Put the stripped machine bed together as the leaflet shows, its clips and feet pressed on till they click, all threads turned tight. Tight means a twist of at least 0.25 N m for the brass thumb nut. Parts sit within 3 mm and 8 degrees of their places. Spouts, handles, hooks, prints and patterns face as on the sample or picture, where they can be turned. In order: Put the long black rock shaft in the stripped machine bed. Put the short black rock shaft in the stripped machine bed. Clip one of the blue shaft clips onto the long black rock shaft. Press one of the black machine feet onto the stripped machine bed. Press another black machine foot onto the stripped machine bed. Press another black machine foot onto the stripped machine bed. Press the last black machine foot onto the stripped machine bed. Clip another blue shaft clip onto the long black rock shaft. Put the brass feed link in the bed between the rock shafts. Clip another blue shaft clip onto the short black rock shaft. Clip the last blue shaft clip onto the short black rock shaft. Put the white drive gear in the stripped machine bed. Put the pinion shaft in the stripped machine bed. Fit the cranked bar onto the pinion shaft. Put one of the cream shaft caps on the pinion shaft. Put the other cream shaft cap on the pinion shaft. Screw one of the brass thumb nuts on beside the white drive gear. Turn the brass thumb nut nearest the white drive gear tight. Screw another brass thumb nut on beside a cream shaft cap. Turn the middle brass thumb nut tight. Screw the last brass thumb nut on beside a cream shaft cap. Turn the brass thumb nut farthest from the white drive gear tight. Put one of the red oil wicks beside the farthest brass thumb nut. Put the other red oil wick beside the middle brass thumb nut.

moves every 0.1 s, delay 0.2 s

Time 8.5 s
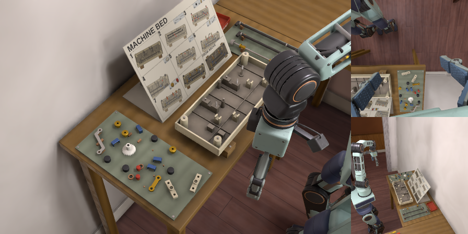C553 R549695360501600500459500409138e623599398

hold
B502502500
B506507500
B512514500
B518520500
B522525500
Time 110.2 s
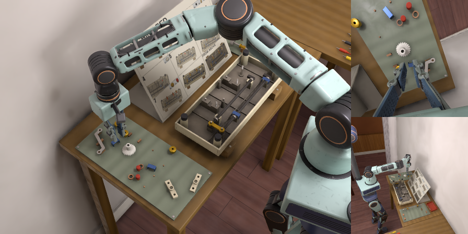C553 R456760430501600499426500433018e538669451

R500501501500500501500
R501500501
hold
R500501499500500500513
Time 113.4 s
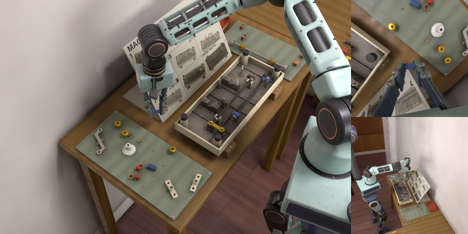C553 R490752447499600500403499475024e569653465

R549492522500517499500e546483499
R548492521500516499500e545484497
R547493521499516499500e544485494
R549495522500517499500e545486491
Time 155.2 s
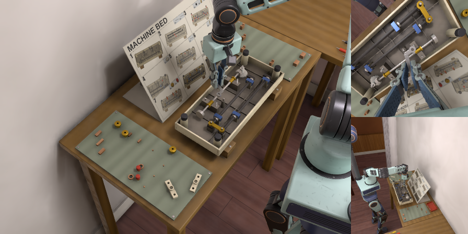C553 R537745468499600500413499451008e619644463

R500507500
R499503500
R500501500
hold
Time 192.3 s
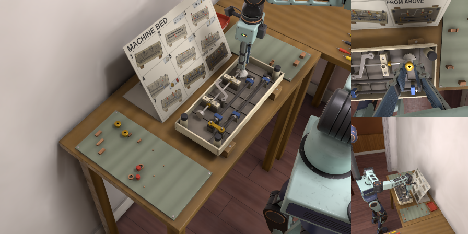C553 R560751496500600500556500583020e641669465

R500500499500555500500
R500500499500554500500e497491499
R500500500500555500500
R500500500500556500500e497491499
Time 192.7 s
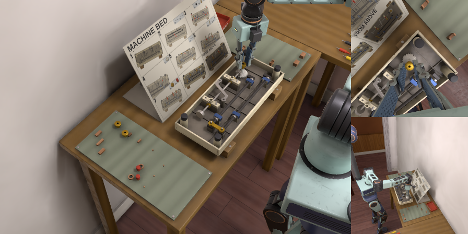C553 R560751496500600500599500516020e640665464

R500500500500556500500
R500500500500554500500e496488498
R500500500500555500500
R500500500500555500500e495488498
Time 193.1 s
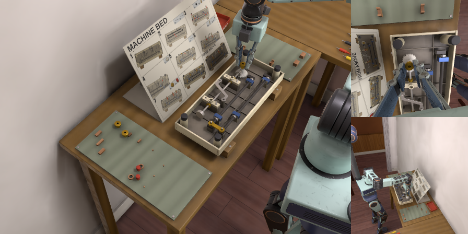C553 R560751496500600500578500438020e638660463

R500500500500555500500
R500500499500556500500e495487497
R500499499500555500500
R500499499500555500500e493486497
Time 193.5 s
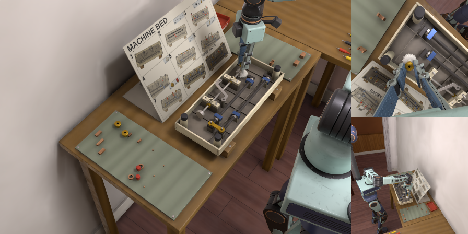C553 R560751496500600500516500401020e637655462

R500499499500554500500
R500499499500555500500e491485496
R500499499500554500500
R500499499500555500500e490485496
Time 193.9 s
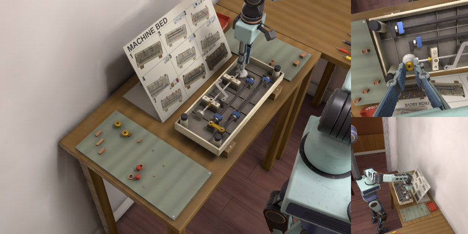C553 R560751496500600500430500429020e633647461

R500499499500556500500
R500499499500555500500e488484495
R500499499500555500500
R500499499500555500500e487484494
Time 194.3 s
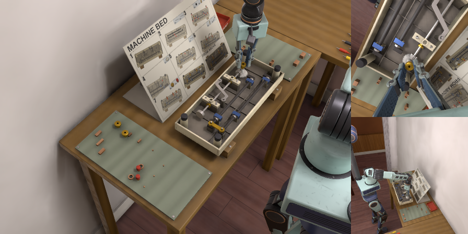C553 R560751496500600500400500504020e628640458

R499499499500554500500
R499499499500555500500e485484494
R499499499500555500500
R499498499500555500500e484485493
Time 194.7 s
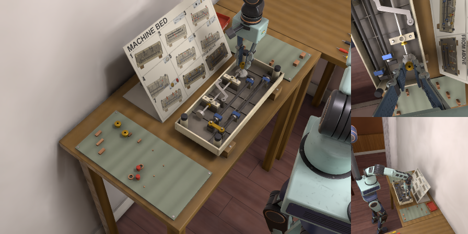C553 R560751496500600499436500577020e621633456

R499498499500555500500
R499498499500555500500
R499498499500552500500e472481488
R499498500500532500500
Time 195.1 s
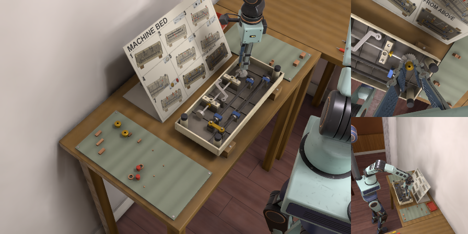C553 R560751496500600499504501600020e616629454

hold
hold
hold
hold
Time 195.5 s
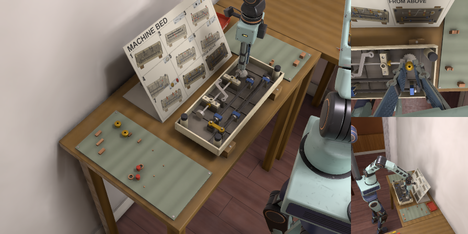C553 R560751496500600499542501591020e608624451

R499498500500500500510
hold
hold
hold
R501500500500496500500e497498498
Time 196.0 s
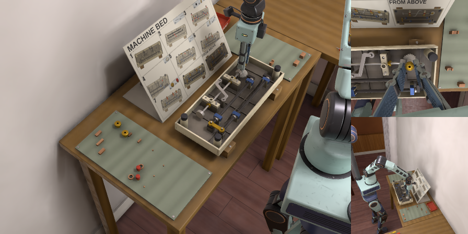C553 R560751496500600499542501591027e608624450

R500500500500476500500e497498499
R500501500500456500500
R500501500500447500500e515509506
R501500500500446500500
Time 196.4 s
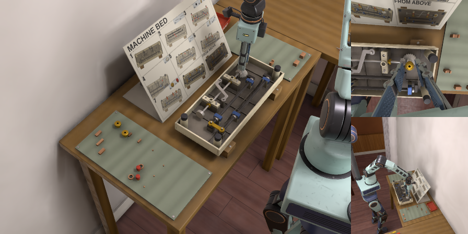C553 R560751496500600499527501596030e607623450

R500500499500446500500e519512507
R500501500500446500500
R501501500500444500500e519515508
R500500500500445500500
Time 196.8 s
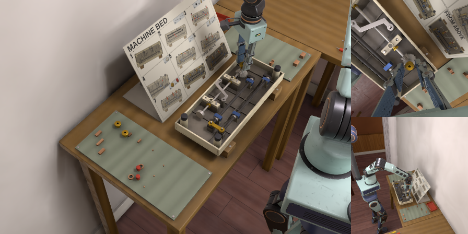C553 R560751496500600500449500586030e614627453

R500500500500445500500e517516507
R500501500500446500500
R500501500500446500500e516517507
R500500500500444500500
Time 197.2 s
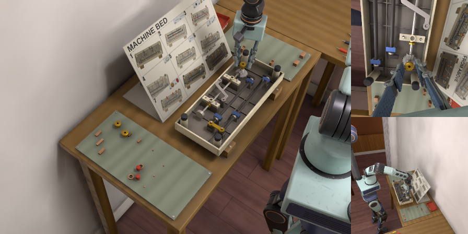C553 R560751496500600500400500509030e624635457

R500500500500445500500e513517506
R500501500500446500500
R500501500500445500500e511517505
R500500500500446500500e511518505
